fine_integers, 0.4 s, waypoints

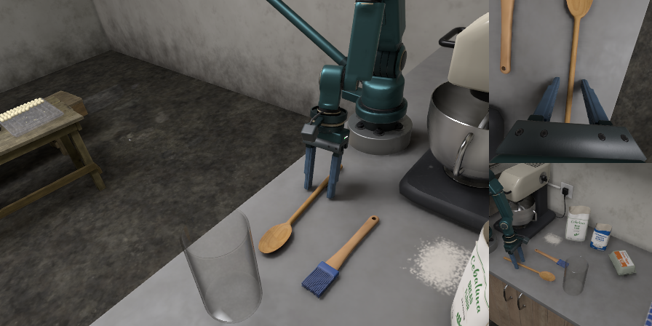R 245 34 925, 23 5 -97, 22 -97 0, 43. Camera 664 437 1447, -42 -68 -60, -79 60 -14
24469,3439,92461,-30749,-3498,-3647,4300

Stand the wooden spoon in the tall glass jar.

24452,3440,92458,-30758,-3498,-3653,0
